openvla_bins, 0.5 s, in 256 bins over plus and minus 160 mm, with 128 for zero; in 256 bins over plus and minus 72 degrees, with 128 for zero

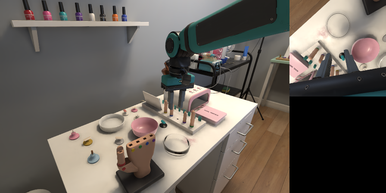R 120 34 585, 1 91 41, -95 13 -27, 32. Camera 435, -1 -91 -42

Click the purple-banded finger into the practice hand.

170 124 179 127 100 115 75
